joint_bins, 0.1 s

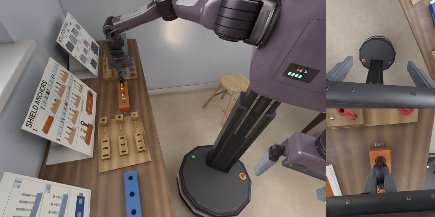R joints 104 128 -127 52 -63 9 -17, -59 -733 106, 0 0 -100, -58 81 0, 11. L joints 152 -1 -131 115 -27 42 -154, 375 -19 385, 0 0 -100, 0 -100 0, 110. Torso joints 823. Base. Camera 593 -226 730, -63 -22 -75, -39 92 5

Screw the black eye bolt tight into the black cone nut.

127 129 129 131 129 126 129 70 128 128 128 128 128 128 128 255 128 128 128 128
